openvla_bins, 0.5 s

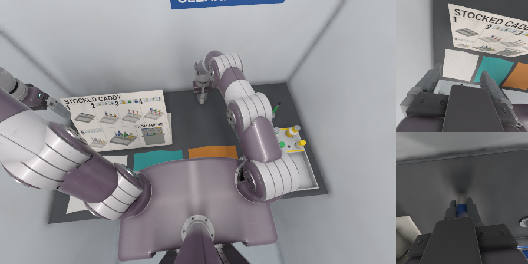R 22 -194 966, 0 42 91, 98 -16 8, 26. L -499 -53 585, 0 41 91, 100 -9 4, 94. Base. Head -6 66. Camera 855, 0 -41 -91

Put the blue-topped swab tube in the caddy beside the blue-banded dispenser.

132 117 93 128 128 128 37 128 128 128 128 128 128 255 128 128 128 128 128
